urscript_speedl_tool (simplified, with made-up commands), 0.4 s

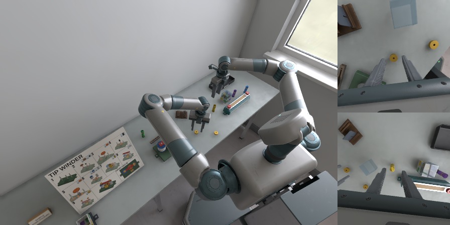R 331 905 912, 0 100 0, 78 0 63, 48. L 188 1030 694, 0 100 0, 97 0 -24, 51. Base. Camera 1077, -1 77 63, 100 1 0

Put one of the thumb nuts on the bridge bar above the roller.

right: speedl(in_tool([0.000, 0.000, 0.000, 0.00, 0.00, 0.00]), a=5)
right: rq_move(159)
left: speedl(in_tool([-0.001, -0.001, 0.037, 0.00, 0.00, 0.00]), a=5)
left: rq_move(152)
set_base([0.000, 0.000, 0.000])
